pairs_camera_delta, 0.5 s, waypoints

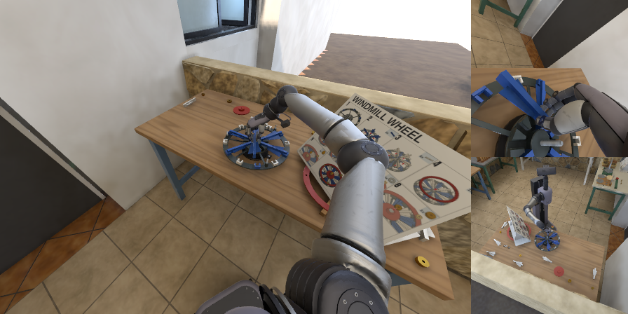R 79 -76 652, 2 70 71, -99 -6 9, 5, tips 13 30 105, 20 47 105, 5 48 105, -9 37 47. Base. Head -26 46. Camera 535, 0 -70 -72

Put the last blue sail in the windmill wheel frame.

position x=+13 y=+16 z=+12 rotation rx=-0.1 ry=-2.5 rz=-3.1 grip=-5 thumb thumb_x=+3 thumb_y=+15 thumb_z=-5 index index_x=-2 index_y=-9 index_z=-4 middle middle_x=+0 middle_y=-6 middle_z=-2 ring ring_x=+0 ring_y=+0 ring_z=+0 | base forward=+0 left=+0 turn_left=+0.0 | head pan=+0.1 tilt=+0.0
